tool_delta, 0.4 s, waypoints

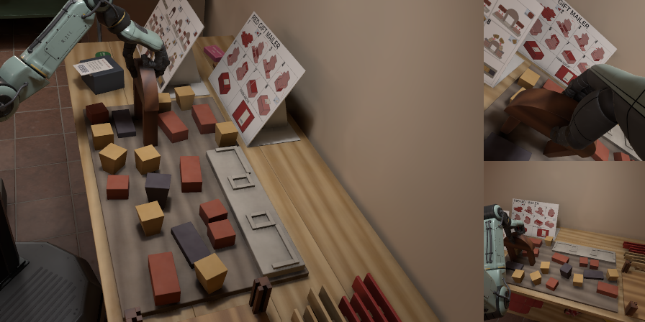R -194 703 1198, 0 100 0, 94 0 34, 35, tips 19 26 149, 31 80 150, 8 81 150, -13 49 78. Base. Camera 926, 8 64 76, 99 -12 0

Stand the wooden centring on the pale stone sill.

R497500471500500500485t503530491i498484495m500488495r500500496 B500500500
